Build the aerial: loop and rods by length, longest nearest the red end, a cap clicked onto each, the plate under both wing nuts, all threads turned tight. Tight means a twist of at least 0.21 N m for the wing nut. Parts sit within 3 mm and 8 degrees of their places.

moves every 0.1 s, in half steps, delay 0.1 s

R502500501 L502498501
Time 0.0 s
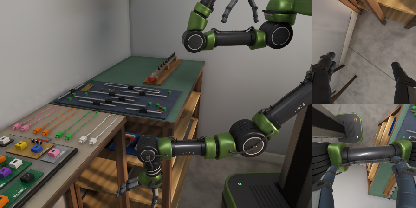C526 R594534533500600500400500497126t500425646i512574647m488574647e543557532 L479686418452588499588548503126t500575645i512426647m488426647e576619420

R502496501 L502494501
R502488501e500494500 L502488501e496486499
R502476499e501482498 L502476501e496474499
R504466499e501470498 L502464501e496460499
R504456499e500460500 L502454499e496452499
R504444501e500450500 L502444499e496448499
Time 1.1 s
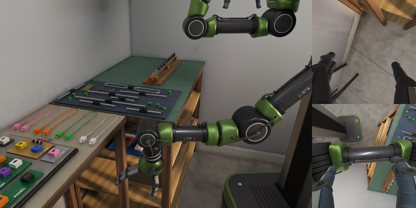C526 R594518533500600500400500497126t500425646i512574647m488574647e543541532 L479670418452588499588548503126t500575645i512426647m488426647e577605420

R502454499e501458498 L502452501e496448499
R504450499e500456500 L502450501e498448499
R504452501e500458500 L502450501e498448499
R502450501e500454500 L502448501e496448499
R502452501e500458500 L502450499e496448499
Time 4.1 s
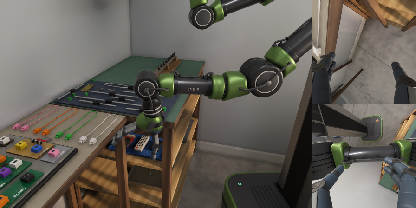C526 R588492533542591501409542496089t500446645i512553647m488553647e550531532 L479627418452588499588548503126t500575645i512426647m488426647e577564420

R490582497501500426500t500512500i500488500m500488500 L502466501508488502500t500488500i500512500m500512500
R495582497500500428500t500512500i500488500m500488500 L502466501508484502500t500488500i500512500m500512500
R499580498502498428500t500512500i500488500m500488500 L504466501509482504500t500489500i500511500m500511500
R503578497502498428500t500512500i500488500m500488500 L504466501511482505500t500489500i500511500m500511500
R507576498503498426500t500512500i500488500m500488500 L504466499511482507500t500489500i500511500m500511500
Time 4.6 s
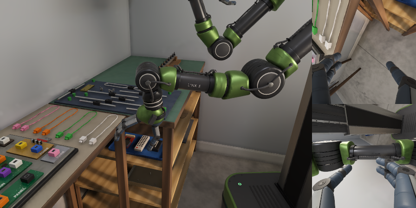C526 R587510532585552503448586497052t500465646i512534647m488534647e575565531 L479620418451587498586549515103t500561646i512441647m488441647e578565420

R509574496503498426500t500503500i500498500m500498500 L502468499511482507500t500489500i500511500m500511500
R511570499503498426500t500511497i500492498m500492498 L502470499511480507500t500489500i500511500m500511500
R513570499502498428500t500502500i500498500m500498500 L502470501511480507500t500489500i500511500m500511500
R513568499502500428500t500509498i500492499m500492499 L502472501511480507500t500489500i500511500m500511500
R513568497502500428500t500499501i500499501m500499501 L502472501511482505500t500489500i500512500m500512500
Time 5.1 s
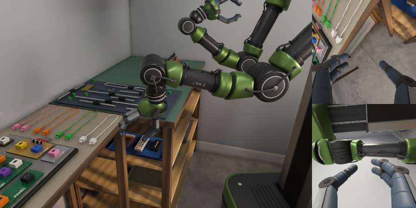C526 R589525532600496505504600498031t500476645i512525646m488525646e608584532 L479613418447584497580551532069t500543646i512458647m488458647e581568419

R511568499503498426500t500505499i500496499m500496499 L502472501514482504500t500488500i500512500m500512500
R509568498503498426500t500497502i500501501m500501501 L502472501514482504500t500488500i500512500m500512500
R507570498503498426500t500498501 L502472499512480503500t500487500i500513500m500513500
R507572498503498426500t500497501 L502472499512480501500t500496499i500503499m500503499
R507576498505498427500 L503474497512480501500t500488496i500509497m500509497
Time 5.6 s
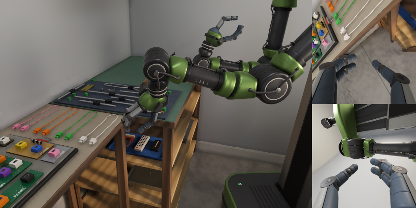C526 R590540531581441505559581501029t500477645i512523647m488523647e639589533 L479607418444583497572550548033t500525646i512475647m488475647e582569418

R506578500505498427500 L503474497513482499500t500497499i500502499m500502499
R504584499505498427500 L503474495511482499500t500490497i500508498m500508498
R504588499503498426500 L503474495511482497500t500501502i500500502m500500502
R502596499503498426500 L504476493511480497500t500497500i500502500m500502500
R504602499505498427500 L504476491511480497500t500490497i500508498m500508498
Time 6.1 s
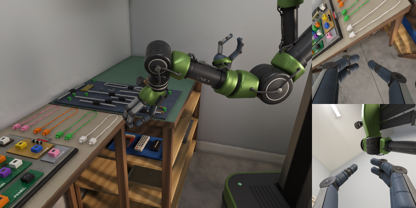C526 R590558531534406503594534504030t500476646i512523647m488523647e665585534 L480601417446584497564544563021t500518644i512480646m488480646e582568416

R507608498505498427500 L507478489511480497500t500503501i500500501m500500501
R509614498505500427500 L507478489511480497500t500506502
R511620499504500429500 L507480487511480497500
R513624499504498431500 L507482487512482495500
R515624500503498433500 L508484486510482494500i500499500m500499500
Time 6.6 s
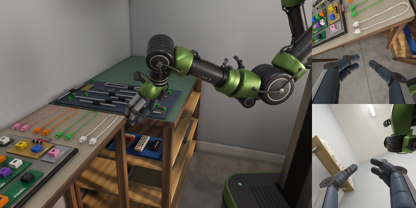C526 R590583530477403499597477505030t500476646i512523647m488523647e683577536 L481597414449586496554536576023t500521645i512481647m488481647e582568414

R519624499503498435500 L508486484510480494500
R521622499504498437500 L509488482510480494500
R525622500504498439500 L511490480510480494500
R527622501505500441500 L511490480510480494500
R529622501505500443500 L511492480508480494500
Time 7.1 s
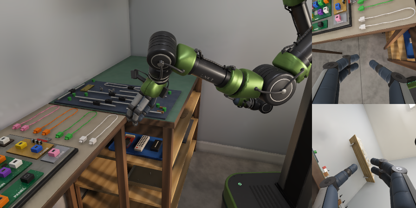C526 R593612530433426496574433506030t500476646i512523647m488523647e692572538 L483594410454589495544527586024t500521645i512480647m488480647e581567412

R531622502504500445500 L509492480508480494500
R532620502504498447500 L509494480508480494500
R534618503504498447500 L509496480508480492500
R537618501504500447500 L511496480508482492500
R541618502504500447500 L511496480509482490500
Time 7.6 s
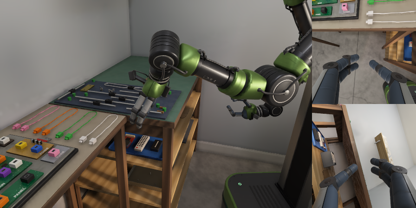C526 R599641530409460493540408503030t500476646i512523647m488523647e694570538 L485593405460591494531519593024t500521645i512480647m488480647e582567410

R541618502503500449500 L511498480509482490500
R541616502503500449500 L509498480507480489500
R541616502503500449500 L509498480507480489500
R543616503504500447500 L509498480507482489500
R545616502504500447500 L509498480507482489500
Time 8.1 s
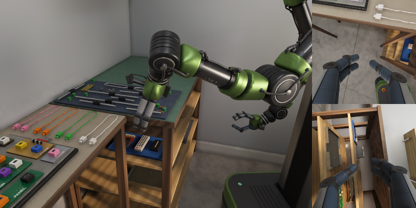C526 R608669531400499493501400500030t500476646i512523647m488523647e693571537 L487593401468595495517511598024t500521645i512480647m488480647e581566407

R545614502504500445500 L509498480505482489500
R545614503505500443500 L509498480505482487500
R541614502503500441500 L511498480505482487500
R541614502504500439500 L511498480505482487500
R537614501503500433500 L511496480505484487500
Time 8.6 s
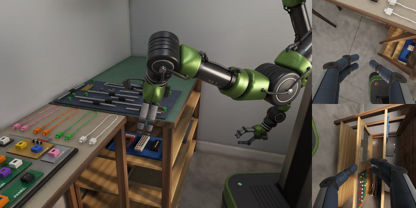C526 R618696531409541494459409497030t500476646i512523647m488523647e688574537 L489593396478598496504506600024t500521645i512480647m488480647e580564404

R532610502504500429500 L510498478506484485500
R522598502505500427500 L510498478506484485500
R512580501505502427500 L510498478504484485500
R504552501505502435500e426530483 L509498482503486488500
R498526501504502445500 L508498486503490490500
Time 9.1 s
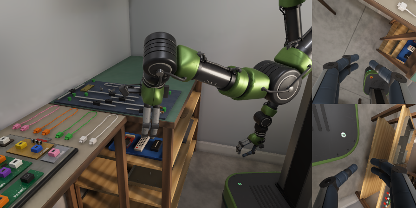C526 R624720532443582496418443495030t500476646i512523647m488523647e673582536 L492593391490599498492501600024t500521645i512480647m488480647e577562401

R498512501502502453500 L507498489502492492500
R502500501501502457500 L507496489502494492500
R516488502502504455500 L507498489502492492500
R528478503502504459500 L507498487502492492500
R536478503502504469500 L507498487502492494500
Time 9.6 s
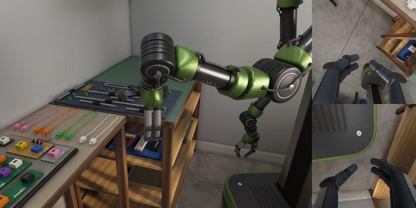C526 R627721532477597499403477496030t500476646i512523647m488523647e662586534 L493593388497600499485500599024t500521645i512480647m488480647e576560399

R532484502501502482500 L506498491
R520490501 L505498495501498498500
R510496501
hold
hold
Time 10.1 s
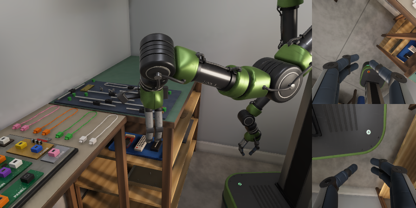C526 R632718533488599500401488497030t500476646i512523647m488523647e664585533 L494593387499600500483500598024t500521645i512480647m488480647e576559398

R500500500
hold
L503498503
L503496503
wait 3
B501499497
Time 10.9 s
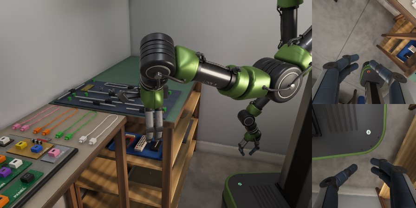C526 R632718533488599500401488497030t500476646i512523647m488523647e664585534 L494593387499600500483500598024t500521645i512480647m488480647e576559398

B505498487
B511495473
B517492458
B522489446
B525487437
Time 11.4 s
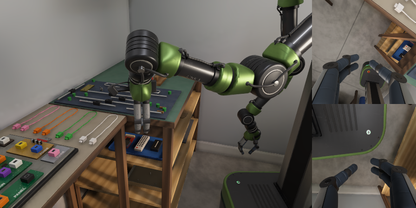C526 R632718536487599501401487504030t500476646i512523647m488523647e663585535 L484593401499600500490500600024t500521645i512480647m488480647e566559407

B527486431
B528485428
B528485429
B526486434
B523489442
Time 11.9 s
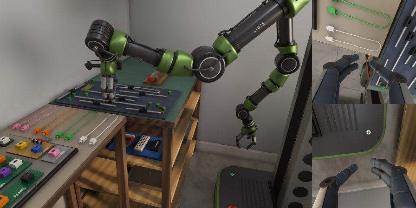C526 R633718550488599504405488529030t500476646i512523647m488523647e663585540 L455593457500600500516500599024t500521645i512480647m488480647e536559441

B518491452
R502500499500500500500 B513493465
B507496481
hold
hold
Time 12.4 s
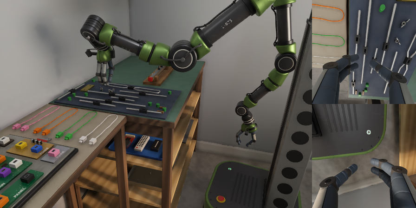C526 R636718557489599505411488544030t500476646i512523647m488523647e664585543 L446593494499600500531500595024t500521645i512480647m488480647e523559466

hold
hold
R499500502
hold
hold
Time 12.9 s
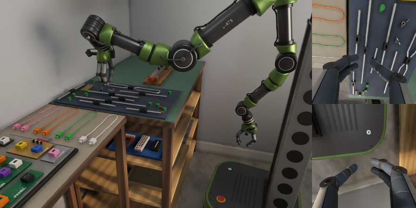C526 R636718557489599506411488544030t500476646i512523647m488523647e664586543 L446593494500600500531500595024t500521645i512480647m488480647e523559465

hold
hold
L501512498
L497530495
L497550495
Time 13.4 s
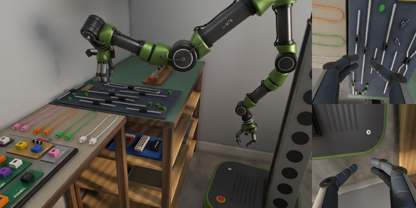C526 R636718557489599506411488544030t500476646i512523647m488523647e664586543 L446593494499600500531500595024t500521645i512480647m488480647e523559465

L499562498500498500500
L502558499
L502544499
L502522501
L502508501500500500500
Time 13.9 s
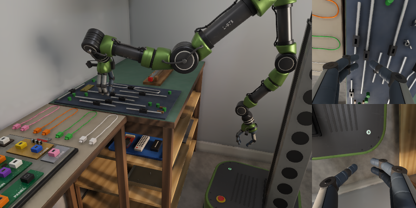C526 R636718557489599506411488544030t500476646i512523647m488523647e664586543 L445606493500600500531500595024t500521645i512480647m488480647e525560465

L502500501
hold
hold
L503500503
L502504507500502500500
L504510509
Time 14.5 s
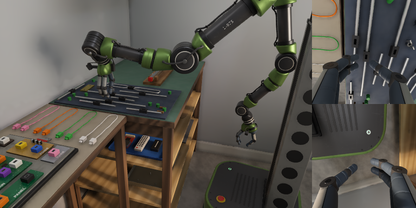C526 R636718557489599506411488544030t500476646i512523647m488523647e664586543 L445607493500600500531500595024t500521645i512480647m488480647e525561465

L502514509
L502524507
L501530502
L502530501
L502524499
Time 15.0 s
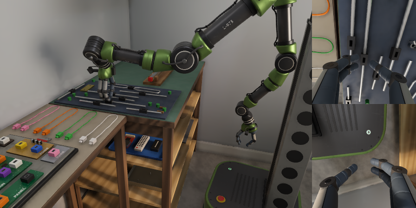C526 R636718557489599506411488544030t500476646i512523647m488523647e664586543 L445612495500600500531500595024t500521645i512480647m488480647e525560466

L502518499
L502512501
hold
hold
hold
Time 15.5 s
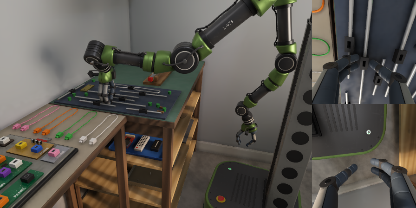C526 R636718557489599506411488544030t500476646i512523647m488523647e664586543 L445616495500600500531500595024t500521645i512480647m488480647e525561466

Lt500495500i500506500m500506500
hold
Lt500495500i500506500m500506500
Li500506500m500506500
Lt500497499i500503499m500503499
Lt500492497i500505498m500505498
Lt500488495i500507496m500507496
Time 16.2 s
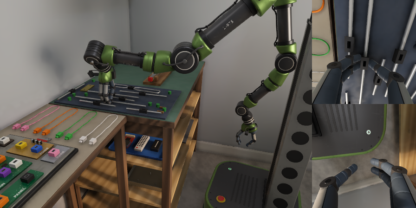C526 R636718557489599506411488544030t500476646i512523647m488523647e664586543 L445616495500600500531500595015t500518646i512486648m488486648e525561466

hold
Lt500489496i500509497m500509497
hold
hold
L502488499
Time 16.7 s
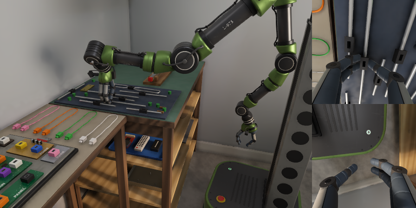C526 R636718557489599506411488544030t500476646i512523647m488523647e664586543 L445616495500600500531500595013t500516645i512485647m488485647e525561466

L502474499
L504450501
L505430505
L517410523
L530404543
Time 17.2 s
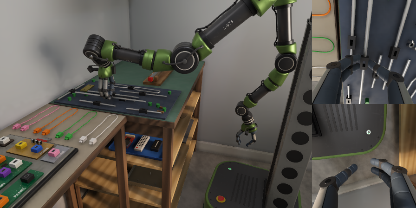C526 R636718557489599506411488544030t500476646i512523647m488523647e664586543 L445609495500600500531500595013t500516645i512486647m488486647e525561466

L551422575
L567452600
L577480617500502500500
L580492622
L581498623
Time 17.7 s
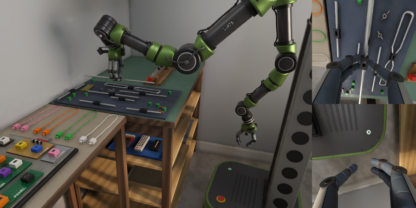C526 R636718557489599506411488544030t500476646i512523647m488523647e664586543 L456594512500600500532500595013t500516645i512486647m488486647e530564473

L582498621
L580500620
L580500620
L580500620
L580498620
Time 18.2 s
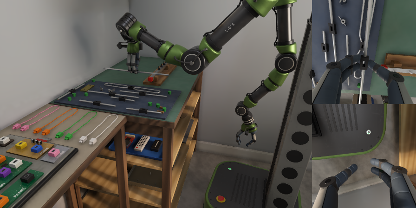C526 R636718557489599506411488544030t500476646i512523647m488523647e664586543 L474594540500600500532500595013t500516645i512486647m488486647e539568485

L580498620
L580498620
L580498620
L579498618
L574498611
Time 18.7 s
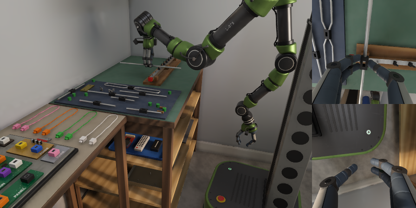C526 R636718557489599505411488544030t500476646i512523647m488523647e664586543 L492594568500600500532501595013t500516645i512486647m488486647e547567497

L565500598
L550512571
L530522543
L514524518
L505518505
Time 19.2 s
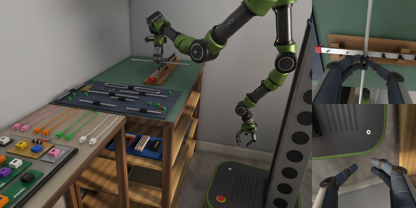C526 R636718558489599505411488544030t500476646i512523647m488523647e664586543 L505596588500600499532501595013t500516645i512486647m488486647e551563507

L502510499
hold
hold
hold
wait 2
L499498496t500490497i500510496m500510496
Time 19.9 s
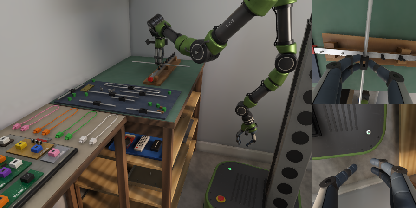C526 R636718557489599505411488544030t500476646i512523647m488523647e664586543 L505599589500600500532500595013t500516645i512486647m488486647e552563507

hold
hold
hold
L499500498
L494502498498500499500
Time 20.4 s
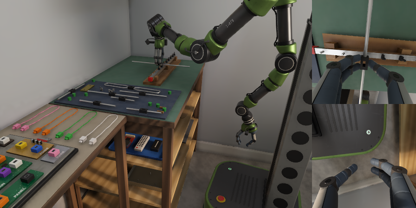C526 R636718557489599505411488544030t500476646i512523647m488523647e664586543 L505599589500600500532500595013t500516645i512486647m488486647e552564506

L492504500
L492506500498498499500
L494512498
L499514498
L501516498
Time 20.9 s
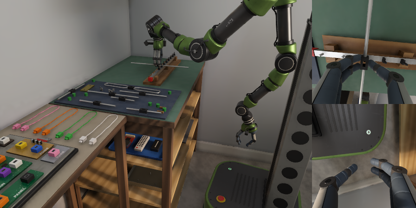C526 R636718557489599505411488544030t500476646i512523647m488523647e664586543 L503601589500600499531501595013t500516645i512486647m488486647e551562507

L501518498
L501518498
L501516498
L501512498
L502508499
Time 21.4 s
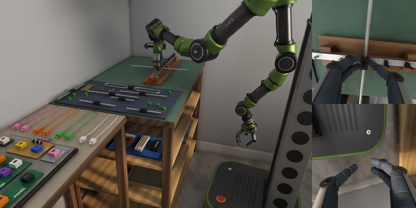C526 R636718557489599505411488544030t500476646i512523647m488523647e664586543 L503605589500600499531501595013t500516645i512486647m488486647e551563507

hold
hold
hold
Lt500492497i500507497m500507497
Lt500497499i500502499m500502499
Lt500501500i500499500m500499500
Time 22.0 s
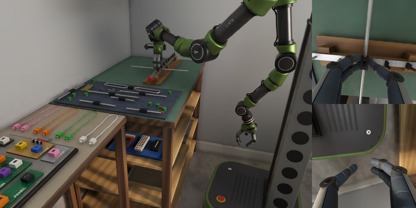C526 R636718557489599505411488544030t500476646i512523647m488523647e664586543 L503606589500600499531501595013t500516645i512486647m488486647e551563507

Lt500502500i500498500m500498500
Lt500503500i500497500m500497500
Lt500504500i500496500m500497500
Lt500503500m500497500
Lt500501500
Lm500498500
